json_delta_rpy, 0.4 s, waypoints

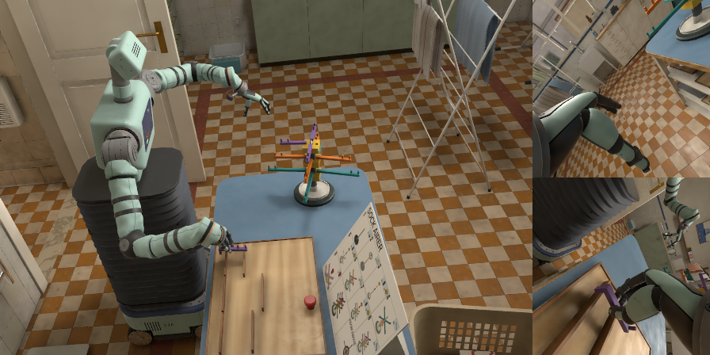R 391 -451 61, 30 -1 -95, 2 100 0, 8, tips 13 30 104, 20 50 105, 5 50 105. L 505 241 150, 0 0 -100, -100 0 0, 81, tips 13 10 103, 18 -89 104, 3 -90 105. Base. Camera 599 -1637 1256, -4 79 -61, 99 -3 -10

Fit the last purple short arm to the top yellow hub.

{"right": {"position": {"x": 0.6, "y": -0.1, "z": 46.5}, "rotation": {"roll": 0.2, "pitch": 0.0, "yaw": 0.0}, "grip": 0.00, "thumb": {"thumb_x": 1.0, "thumb_y": 10.8, "thumb_z": -3.1}, "index": {"index_x": -0.9, "index_y": -4.7, "index_z": -1.6}, "middle": {"middle_x": -0.3, "middle_y": -5.6, "middle_z": -2.2}}, "left": {"position": {"x": -0.1, "y": 0.1, "z": 0.1}, "rotation": {"roll": -0.1, "pitch": 0.0, "yaw": 0.0}}}
